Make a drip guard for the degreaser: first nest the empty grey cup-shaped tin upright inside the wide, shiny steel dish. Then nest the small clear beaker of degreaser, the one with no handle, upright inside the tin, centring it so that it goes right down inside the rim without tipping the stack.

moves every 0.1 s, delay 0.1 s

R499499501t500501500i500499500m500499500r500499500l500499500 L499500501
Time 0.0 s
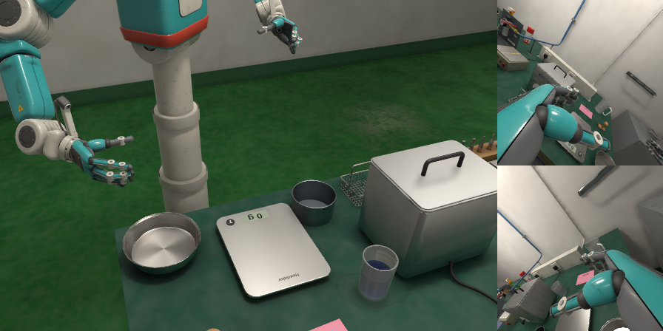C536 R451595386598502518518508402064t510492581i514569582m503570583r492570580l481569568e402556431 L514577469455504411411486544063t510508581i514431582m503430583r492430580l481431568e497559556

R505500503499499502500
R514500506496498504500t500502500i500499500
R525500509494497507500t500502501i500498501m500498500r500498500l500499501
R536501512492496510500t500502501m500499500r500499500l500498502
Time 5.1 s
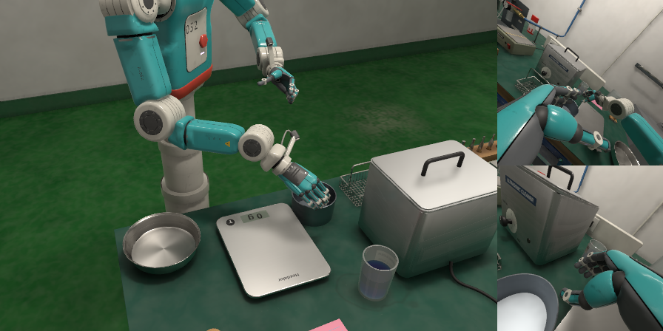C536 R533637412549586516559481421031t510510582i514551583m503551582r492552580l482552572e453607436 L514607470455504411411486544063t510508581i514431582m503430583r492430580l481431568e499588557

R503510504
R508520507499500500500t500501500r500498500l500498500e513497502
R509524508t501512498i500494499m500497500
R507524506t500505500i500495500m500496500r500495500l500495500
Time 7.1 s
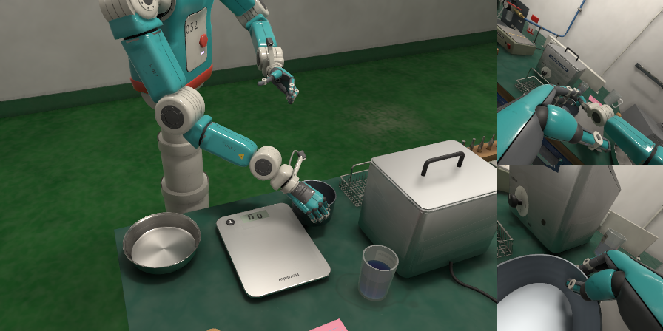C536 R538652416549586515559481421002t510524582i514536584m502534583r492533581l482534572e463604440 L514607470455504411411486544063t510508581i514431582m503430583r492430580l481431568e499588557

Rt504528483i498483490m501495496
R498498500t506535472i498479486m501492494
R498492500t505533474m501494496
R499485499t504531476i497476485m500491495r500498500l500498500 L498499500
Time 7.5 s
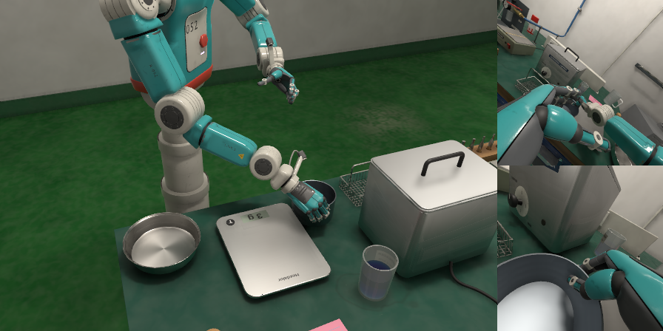C536 R538652416548586515559481421000t512528580i514536583m503533581r492531581l482532572e463605440 L514607470455504411411486544063t510508581i514431582m503430583r492430580l481431568e499588557

R499478500t503530477i497475484m501490494
R498475500
R498477500m501489493
R499483500r502494497e496499493
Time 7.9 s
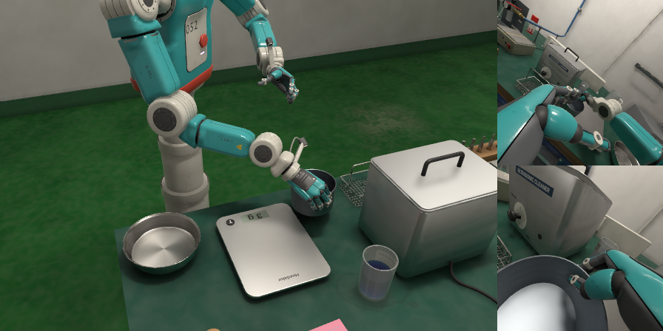C536 R538643415549586515559481421000t512528581i514535583m503534581r491530581l482530572e459606439 L514607470455504411411486544063t510508581i514431582m503430583r492430580l481431568e499588557

R499490500
hold
hold
Rm501490494r500497498
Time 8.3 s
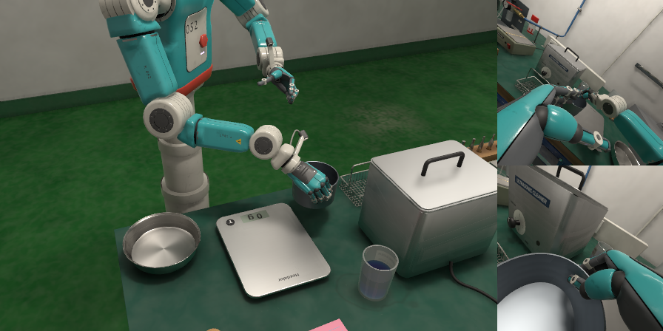C536 R538639415549586515559481421000t512528581i514535583m502532581r493528580l482530572e458606437 L514607470455504411411486544063t510508581i514431582m503430583r492430580l481431568e499588557

R497499500
R488497497500503500500
R477495493500506500500e480504496
R464494488500510499500e469505496
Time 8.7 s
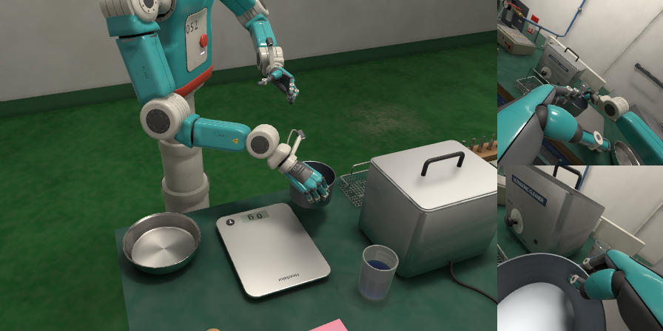C536 R535639415549586514556481420000t512528581i514535583m503533581r492528580l482530572e456606438 L514607470455504411411486544063t510508581i514431582m503430583r492430580l481431568e499588557

R455493485501512499500
R450493483501513500500
R448494483500513500500
R448495483500515500500t502530477i497475484
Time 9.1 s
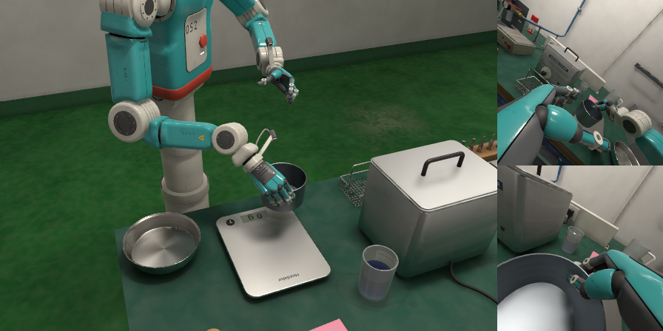C536 R515636408551586505541481411000t512528581i514535583m503533581r492528580l482530572e440608438 L514607470455504411411486544063t510508581i514431582m503430583r492430580l481431568e499588557

R448496483500517500500
R448497483500517500500
R449498483500516500500
R449500483500516500500
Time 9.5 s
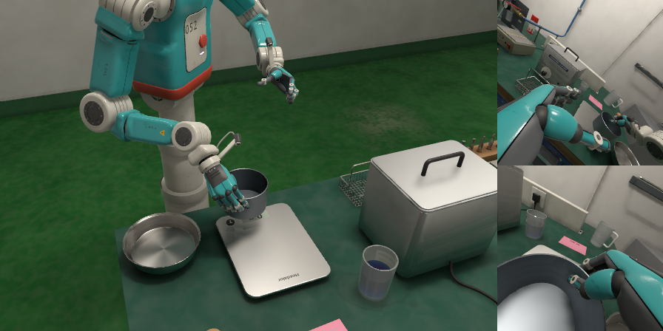C536 R493634401551586493519481404000t512528581i514535583m503533581r492528580l482530572e425606444 L514607470455504411411486544063t510508581i514431582m503430583r492430580l481431568e499588557

R448501483500517500500
R448502483500516500500e478489512
R449503483500514500500t501530478m501489493r501498499
R451503483500513500500e480486505
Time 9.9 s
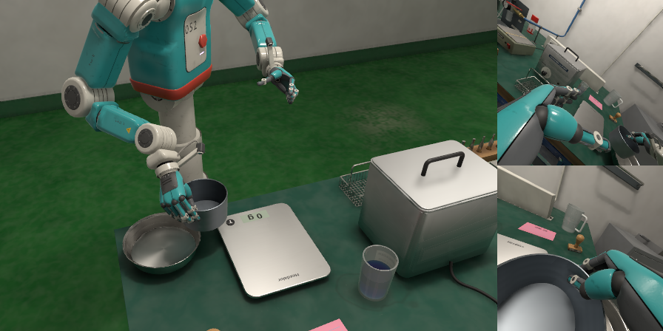C536 R471635393548586481496481402000t512528581i514535583m503533581r492528580l482530572e414602450 L514607470455504411411486544063t510508581i514431582m503430583r492430580l481431568e500588557

R454504485500512500500e482486502
R463504488500510500500e488490502
R474502492500508500500
R487501496
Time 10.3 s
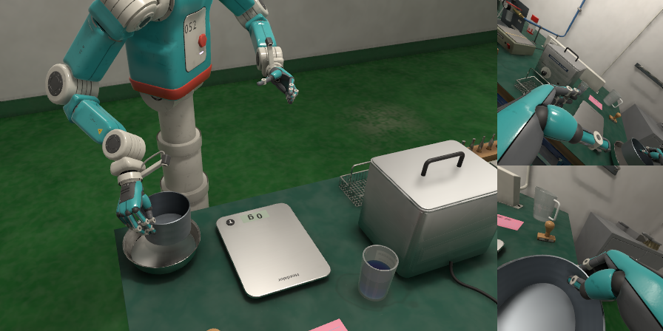C536 R453637387545585474480481404000t511527581i514535583m502532581r493528580l482530572e407597452 L514607470455504411411486544063t510508581i514431582m503430583r492430580l481431568e500588557

hold
hold
R499499501
hold
R499501501
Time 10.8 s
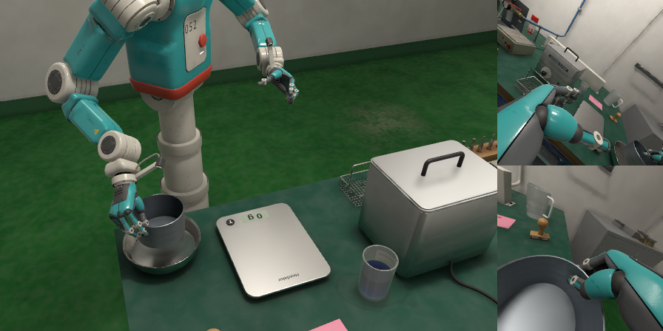C536 R451637386544585473478481404000t511527581i514535583m502532581r493528580l482530572e407596453 L514607470455504411411486544063t510508581i514431582m503430583r492430580l481431568e500588557

R499509500
R499518500
R499521500
R499519500
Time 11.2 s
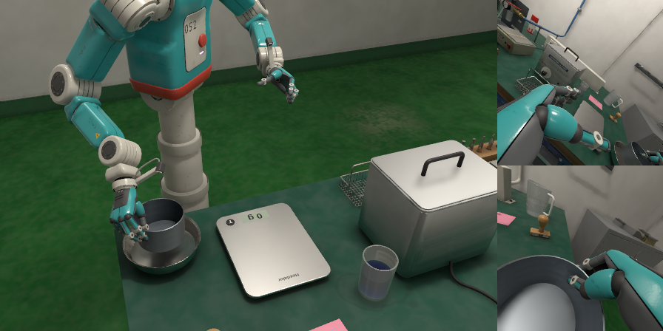C536 R451641386544585473478481404000t511527581i514535583m502532581r493528580l482530572e409598453 L514607470455504411411486544063t510508581i514431582m503430583r492430580l481431568e500588557

R499515500
R499511500t500525485i498481489m501492494r500499499
R499506500t499509496i499493497m501497498
Rt500499500i500501500m500501500r500501500l500501500
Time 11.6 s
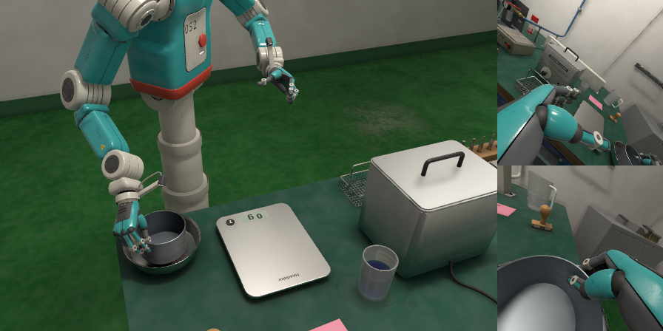C536 R451648386544585473478481404000t511527581i514535583m502532581r493528580l482530572e413601454 L514607470455504411411486544063t510508581i514431582m503430583r492430580l481431568e500588557

Rt500497500i500503500m499503500r500503500l499504501
Rt500496500i500505500m499505500r501505501l499505500
Rt499493500i500508499m499509501r500513500l499512500
Rt499495500i500506499m500507501r500510500
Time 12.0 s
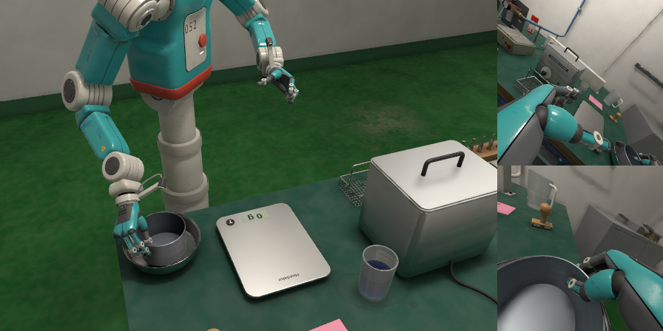C536 R451649386544585473478481404003t511524581i514538583m502535581r493531580l481533573e413601454 L514607470455504411411486544063t510508581i514431582m503430583r492430580l481431568e500588557

Rl500507500
Ri500501500r499505500l501504500
Rt500500501i500499501m501501501r499503500
hold
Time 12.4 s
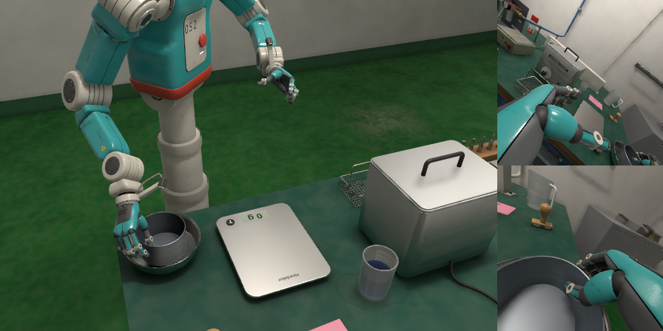C536 R451648386544585473478481404014t510519581i514544582m502542582r493541580l481543572e413601454 L514607470455504411411486544063t510508581i514431582m503430583r492430580l481431568e500588557

Ri500499500
hold
R499498501
R499489501
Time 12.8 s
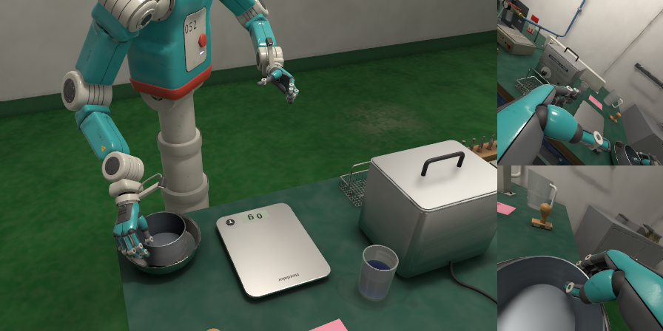C536 R451648386544585473478481404014t510519582i514543583m503543583r492543580l482544573e413601454 L514607470455504411411486544063t510508581i514431582m503430583r492430580l481431568e500588557

R500479500t499499500i500501500m500501500r500501500l500501500
R506469499
R515464498500498500500t500496500i500504500m500504500r500504500l500504500e487490485
R527465497501496499500
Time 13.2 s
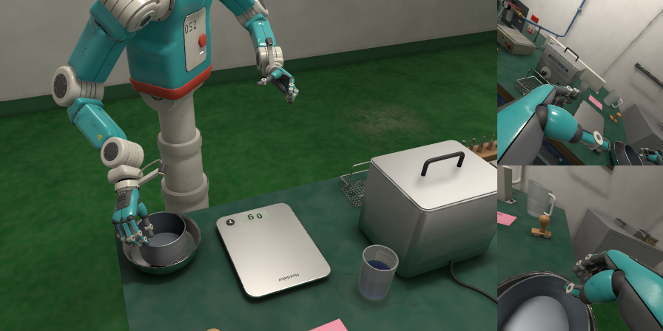C536 R453638386544585473478481404016t510518582i514543583m503544583r492544580l482545572e409598453 L514607470455504411411486544063t510508581i514431582m503430583r492430580l481431568e500588557

R536467495501495498500t500495500i500505500m500504500r500505500l500505500
R541469494501495497500i500504500m500503500
R542470495501495498500t500496500i500504500m500504500r500504500l500504500
R543471495501495498500t500496500i500504500m500504500r500504500l500504500
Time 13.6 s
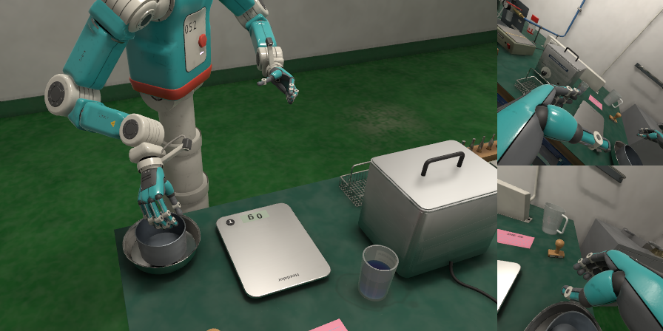C536 R469624383548585478485483403026t510513582i514549583m503548583r492549580l482550573e410598442 L514607469455504411411486544063t510508581i514431582m503430583r492430580l481431568e500588557

R543473494501495498500t500496500i500504500m500504500r500504500l500504500e529504467
R544474494501495497500t500495500i500505500m500505500r500505500l500505499e533502467
R544475494501494497500t500496500
R545476494501494498500t500495500i500505500m500505500r500505500l500505499
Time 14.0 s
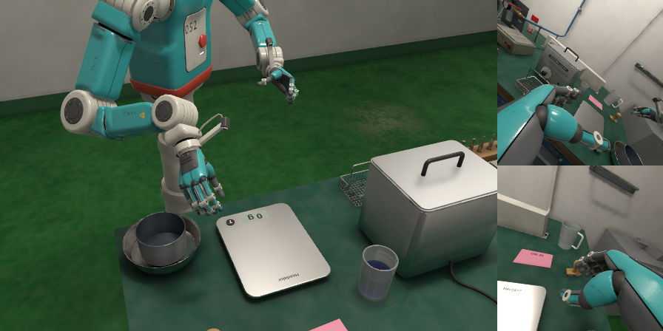C536 R489613381552583483491485402036t510508583i514554583m503554583r492554580l482555572e422600428 L514607469455504411411486544063t510508581i514431582m503430583r492430580l481431568e499588557

R545476494501495498500t500495500i500504500m500505500r500505500l500504500
R546477495501495497500t500494500i500505500m500506500r500505500l500505499
R546479495501494497500t500494500i500506500m500506500r500505500
R547480494501494497500t500494500i500505500m500505500r500505500l500504498
